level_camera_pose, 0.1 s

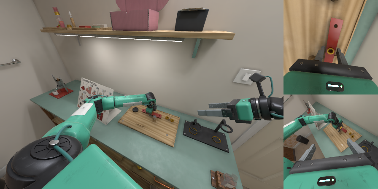R 268 274 279, -60 58 56, 78 25 57, 110. L 85 627 591, 12 96 24, 43 -27 86, 42. Base. Camera 659, 0 58 81, 100 0 0
R567569320440558556578525557110 L521657398512596524543473586042 B500500500

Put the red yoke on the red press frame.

L521657398512596524543473586022
